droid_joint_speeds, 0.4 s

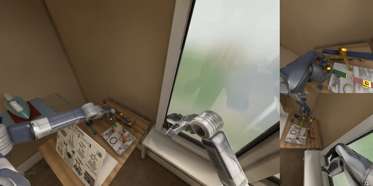R joints 42 34 -57 124 31 -100 13, 423 -120 1053, 0 0 -100, 91 42 0, 11, tips 15 29 124, 15 65 125, 6 43 74, -10 40 66, -22 39 60. L joints 56 77 -109 88 49 -41 58, 563 247 935, 0 -12 -99, -100 -6 0, 19, tips 15 -30 124, 24 -63 125, 6 -63 125, -10 -41 57, -22 -41 52. Torso joints 671. Base. Head 4 39. Camera 118 8 1543, 77 6 -63, 7 -100 0

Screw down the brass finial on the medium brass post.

[0.00, -0.01, -0.01, 0.00, -0.01, 0.00, 0.00, 0.89, 0.000, 0.000, 0.000, 0.000, 0.000, 0.000, 0.000, 0.000, 0.000, 0.000, 0.000, 0.000, 0.000, 0.000, 0.000, -0.01, -0.12, 0.09, 0.05, -0.24, -0.23, 0.26, 0.72, 0.000, 0.033, 0.006, -0.001, -0.020, 0.003, 0.000, -0.019, 0.004, 0.000, 0.000, 0.000, -0.001, 0.003, 0.000, 0.001, 0.000, 0.000, 0.000, 0.00, 0.00]
